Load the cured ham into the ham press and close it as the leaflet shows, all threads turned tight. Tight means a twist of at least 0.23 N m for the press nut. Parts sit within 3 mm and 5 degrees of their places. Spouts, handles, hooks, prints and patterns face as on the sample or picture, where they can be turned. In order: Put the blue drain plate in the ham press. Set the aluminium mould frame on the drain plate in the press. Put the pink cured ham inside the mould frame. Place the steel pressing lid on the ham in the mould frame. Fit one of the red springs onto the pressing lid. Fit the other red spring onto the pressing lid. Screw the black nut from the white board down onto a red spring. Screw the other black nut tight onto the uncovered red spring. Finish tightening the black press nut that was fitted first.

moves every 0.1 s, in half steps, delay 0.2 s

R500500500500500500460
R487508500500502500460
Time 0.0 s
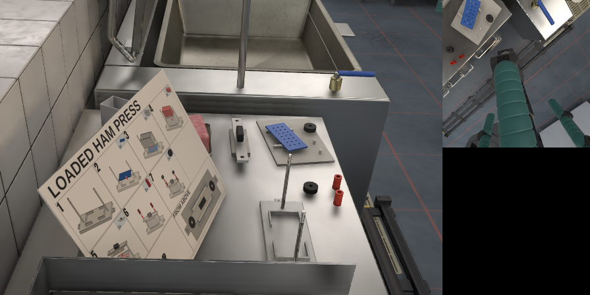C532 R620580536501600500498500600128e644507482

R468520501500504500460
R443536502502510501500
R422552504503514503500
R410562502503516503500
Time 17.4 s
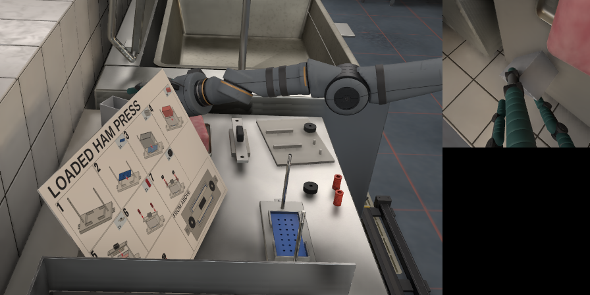C532 R456655540419542541538591481065e573617497

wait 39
R500498500
R500492500
R500486500
R500486500
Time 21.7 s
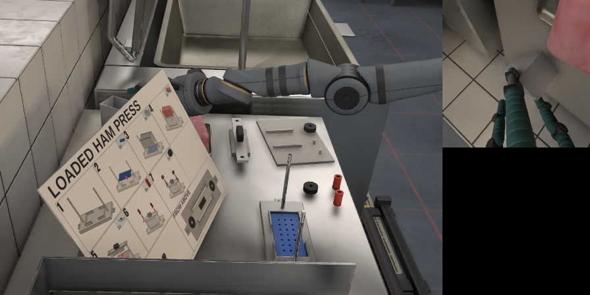C532 R456655540419542541538591481065e573617497

hold
hold
hold
R500498500
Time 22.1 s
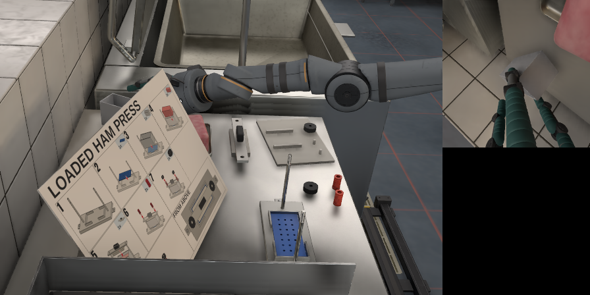C532 R456653540419542541538591481065e573615496

hold
hold
hold
hold
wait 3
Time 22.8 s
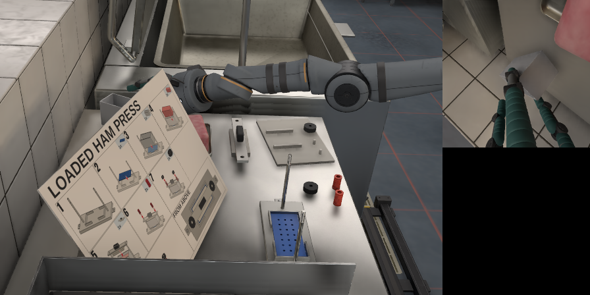C532 R456653540419542541538591481065e573615496

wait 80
R495478509500496500500
R490456520500492500500
R486428533500488500500
R488412538500484500500
R495422530500482500500
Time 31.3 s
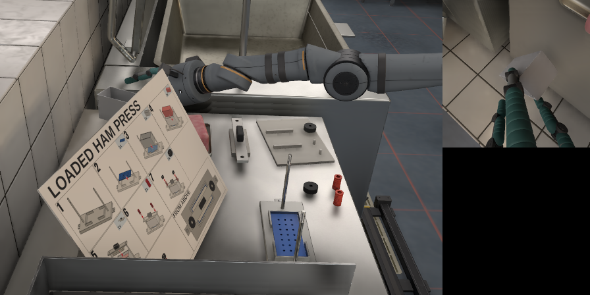C532 R454647543418543538539590483065e572609499

R505444518500484500500
R507456511500486500500
R505456510500486500500
R514454510500484500500
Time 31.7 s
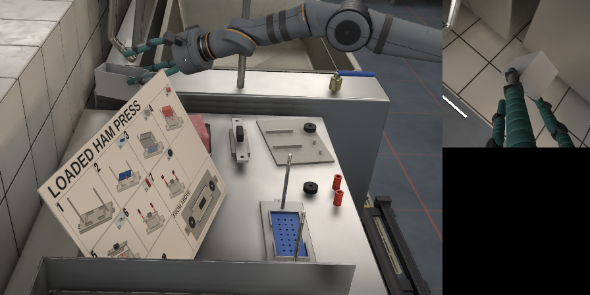C532 R454632549414543528541590488065e572587510

R538444507499474502500
R564440494499464502500
R591456475499460498500
R602478460499460496500
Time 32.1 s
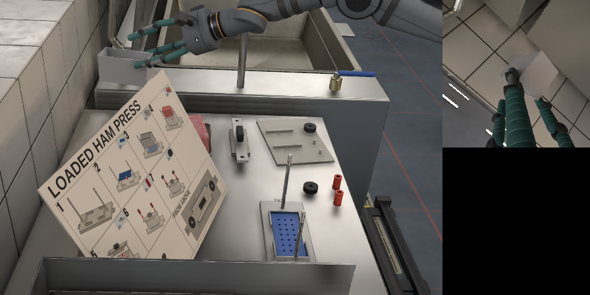C532 R459621551410541515541591494065e577573523

R600490453500462500500
R601498449498464499500
R601502443499462498500
R599504436501460498500
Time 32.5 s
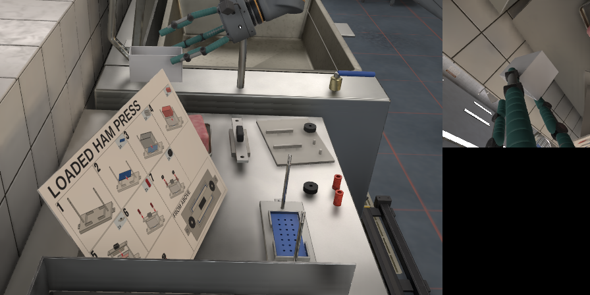C532 R480616542410542490542591506065e592555533

R594506432500462500500
R588510428500462500500
R586512422501460498500
R582514416499460498500
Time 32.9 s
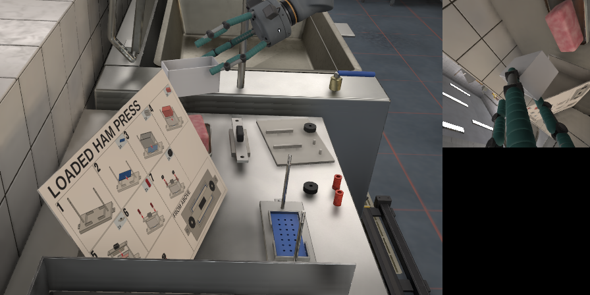C532 R501616528416542466539591517065e603547537

R575516412499460498500
R567518408500460500500
R556518404500460500500
R540518401500460500500
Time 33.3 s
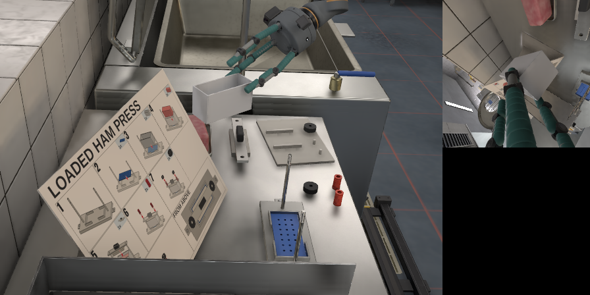C532 R518619510430543443533590527065e607544538

R512518399500460500500
R488516402500464500500
R472512427500476500500
R470504455500486500500
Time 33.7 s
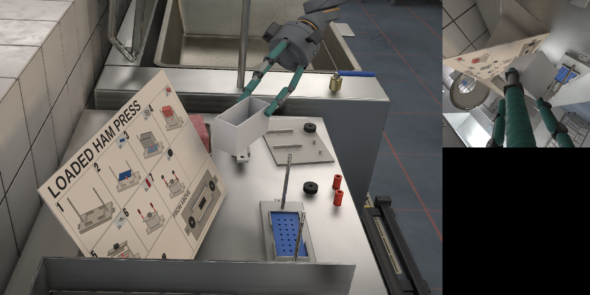C532 R524623489449543425524590536065e602547534

R482500482
R495498496
R500498500
hold
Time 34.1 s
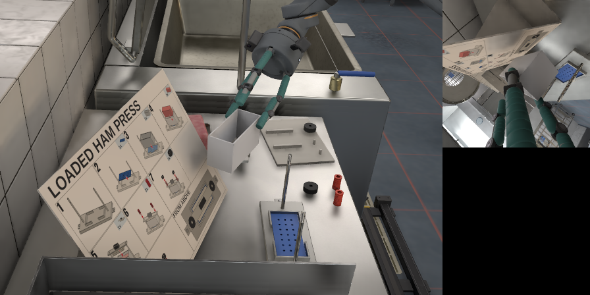C532 R519624481457544421521590538065e594553529

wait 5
B500501500
B500503500
B500504500
B500506500
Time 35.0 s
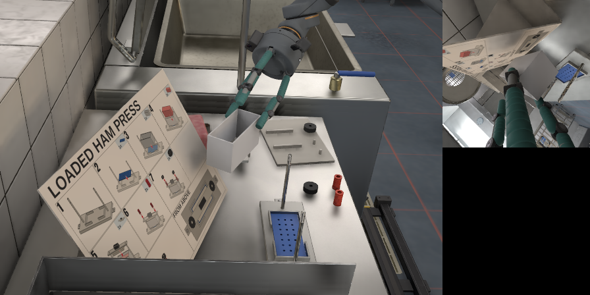C532 R519624481457543421521590538065e594553528

B500507500
B500509500
B500510500
B500510500
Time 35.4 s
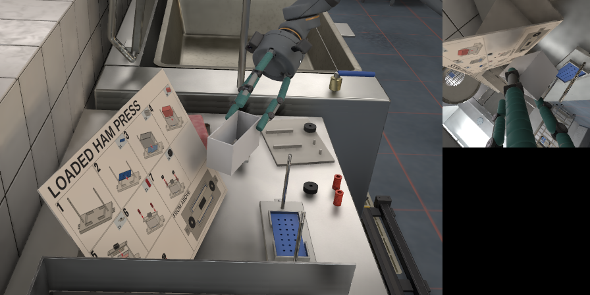C532 R519624478457543421521590538065e594553526

B500509500
B500509500
B500509500
B500507500
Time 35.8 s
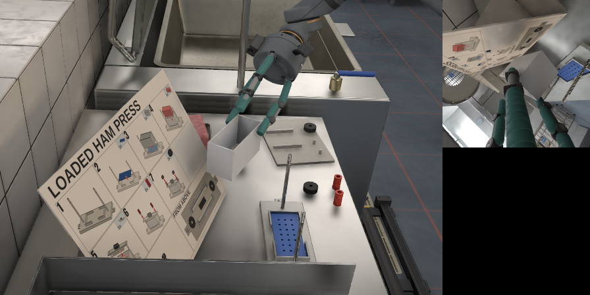C532 R519624474457543421521590538065e594553522

B500505500
B500504500
hold
hold
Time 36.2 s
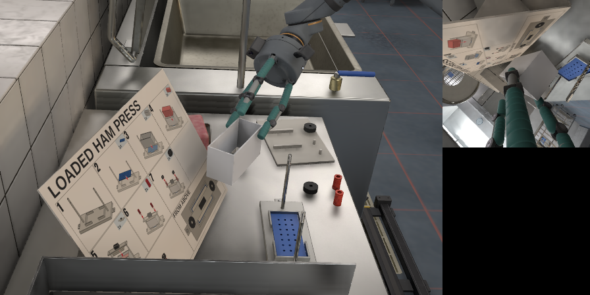C532 R519624470457544421521590538065e594553519

hold
hold
hold
hold
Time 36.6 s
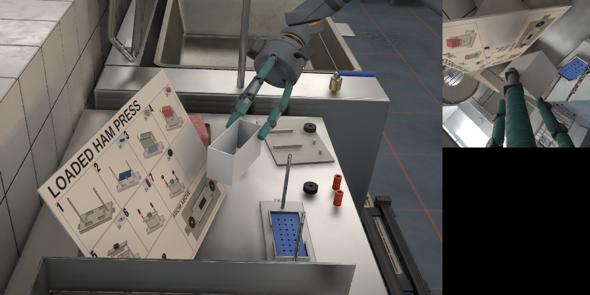C532 R519624470457543421521590538065e594553518

hold
hold
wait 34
R512502483500494500500
R524504461500486500500
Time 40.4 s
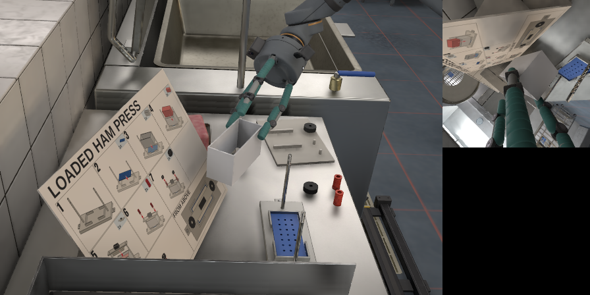C532 R519624470457543421521590538065e594553518

R539510439500476500500
R550518430498468499500
R563534437498466499500
R571552457498466499500
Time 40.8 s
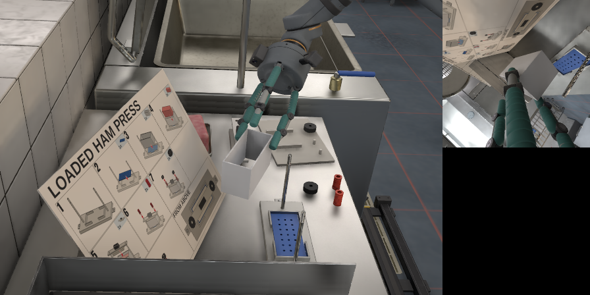C532 R526626460468544416516590541065e593553515

R564568475498466501500
R547578489498466501500
R528570498500472500500
R514552502500482500500
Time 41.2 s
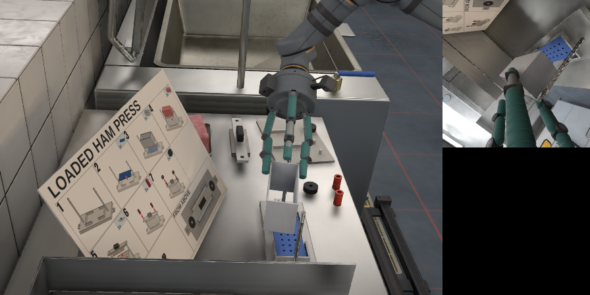C532 R540638452490542410505591542065e586561512

R506526502502492501500
R502508501
R500500500500500500500
R500498500
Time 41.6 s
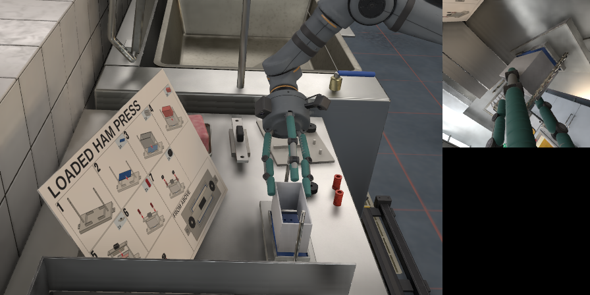C532 R542647452501542409500591542065e580573512

hold
hold
hold
hold
hold
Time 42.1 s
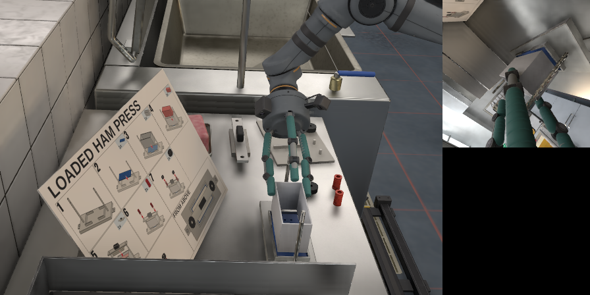C532 R542647452501542409500591542065e580573512

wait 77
R500500500
R501504498
R501508498
R501510498
R500510500
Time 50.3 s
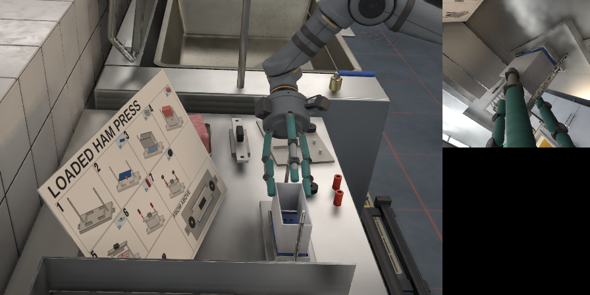C532 R542648452501542409500591542065e580573512

R500510500
R500510500
hold
R500500500
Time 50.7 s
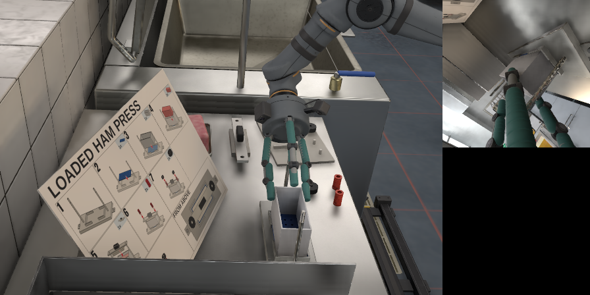C532 R542650452501542409500591542065e579575512

hold
hold
hold
hold
hold
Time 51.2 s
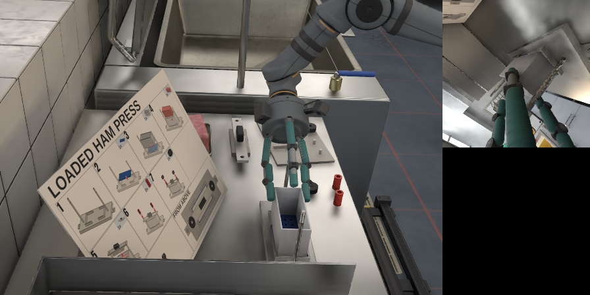C532 R542650451501542409500591542065e579575512

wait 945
R500500500500500500517
hold
hold
hold
hold
